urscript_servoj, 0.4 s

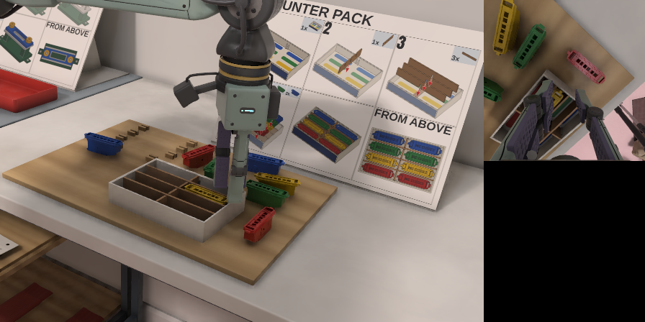R joints -28 109 83 107 -110 -91 -26, 635 -224 893, 0 0 -100, -82 -58 0, 31. Torso joints 583. Camera 44 -477 1236, 83 34 -43, 42 -90 10
servoj([-0.4809, 1.8970, 1.4497, 1.8623, -1.9209, -1.5869, -0.4477])
rq_move(189)
set_torso([0.583])

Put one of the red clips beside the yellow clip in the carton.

servoj([-0.3779, 1.9131, 1.4811, 1.8092, -1.9262, -1.5736, -1.1849])
